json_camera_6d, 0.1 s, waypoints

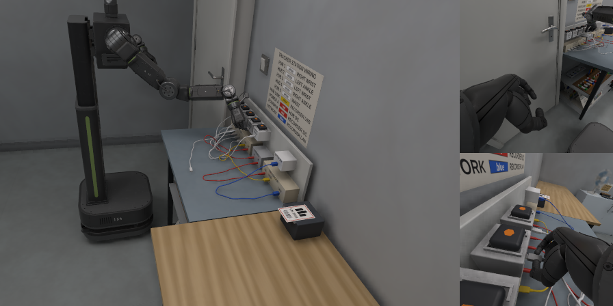R 81 -116 1671, 38 78 50, 7 51 -86, 2, tips 10 28 90, 15 48 92, 6 38 53, -9 37 46, -18 35 42. L -520 -549 2193, -5 100 -4, -99 -5 -10, 11, tips 14 -23 90, 14 -56 91, 5 -36 62, -9 -34 56, -18 -33 50. Base. Camera 843, 10 -86 -49
{"right": {"position": [0.081, -0.116, 1.671], "rotation": [0.923, -0.358, -0.140, 0.068, 0.511, -0.857], "gripper": 0.002, "thumb": [0.010, 0.028, 0.090], "index": [0.015, 0.048, 0.092], "middle": [0.006, 0.038, 0.053], "ring": [-0.009, 0.037, 0.046], "little": [-0.018, 0.035, 0.042]}, "left": {"position": [-0.520, -0.549, 2.193], "rotation": [0.102, -0.032, -0.994, -0.993, -0.055, -0.100], "gripper": 0.011, "thumb": [0.014, -0.023, 0.090], "index": [0.014, -0.056, 0.091], "middle": [0.005, -0.036, 0.062], "ring": [-0.009, -0.034, 0.056], "little": [-0.018, -0.033, 0.050]}, "base": [0.000, 0.000, 0.000]}

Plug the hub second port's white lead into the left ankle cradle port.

{"right": {"position": [0.088, -0.116, 1.674], "rotation": [0.925, -0.350, -0.149, 0.055, 0.512, -0.857], "gripper": 0.000, "thumb": [0.019, 0.054, 0.070], "index": [0.022, 0.023, 0.068], "middle": [0.006, 0.038, 0.053], "ring": [-0.009, 0.037, 0.046], "little": [-0.018, 0.036, 0.042]}, "left": {"position": [-0.518, -0.549, 2.194], "rotation": [0.103, -0.032, -0.994, -0.993, -0.056, -0.101], "gripper": 0.010, "thumb": [0.015, -0.023, 0.090], "index": [0.014, -0.056, 0.091], "middle": [0.005, -0.036, 0.062], "ring": [-0.009, -0.034, 0.056], "little": [-0.018, -0.033, 0.050]}, "base": [0.000, 0.000, 0.001]}
